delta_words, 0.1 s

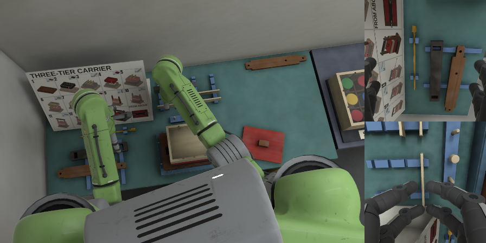R -50 1139 394, 0 100 -1, 15 -1 -99, 9, tips 18 -17 145, 18 8 144, -18 8 144, -18 -9 144. L -248 1062 263, 0 100 0, 15 0 -99, 126, tips 18 74 147, 18 -74 147, -18 -74 147, -18 74 147. Base. Camera 1235, -1 96 26, 100 1 0

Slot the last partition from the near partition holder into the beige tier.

R left 1 down 17 away 2 tipaway 0 close 5t500503500i500502500m500502500r500499500 L right 0i500500500m500500500
